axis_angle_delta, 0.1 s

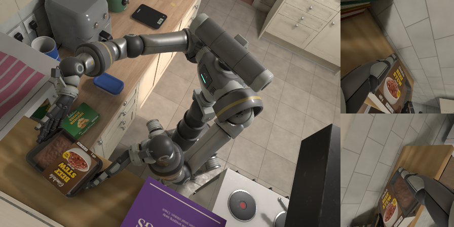R 685 151 1482, -13 99 -1, 82 11 -56, 24, tips 47 87 62, 22 119 84, 5 128 86, -14 121 82, -33 103 72. L 628 254 1490, 83 -55 11, -49 -61 62, 23, tips 46 -87 62, 23 -118 85, 4 -128 86, -14 -122 82, -33 -103 71. Camera 602 485 2188, -30 -39 -87, -93 33 18

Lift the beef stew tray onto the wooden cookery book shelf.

right position: -0.2 0.5 0.1; rotation: 0.55 0.32 0.77 2.2; gripper: 1.9; thumb: 0.0 0.0 0.0; index: 0.1 0.2 -0.3; middle: -0.2 -0.9 0.8; ring: -0.1 -0.7 0.7; little: 0.1 0.0 0.0
left position: 0.1 -0.1 0.0; rotation: -0.73 -0.33 -0.61 2.2; gripper: 2.0; thumb: 0.0 0.0 0.0; index: 0.0 -0.2 -0.3; middle: -0.1 0.5 0.6; ring: -0.4 1.2 1.1; little: 0.0 0.1 0.2
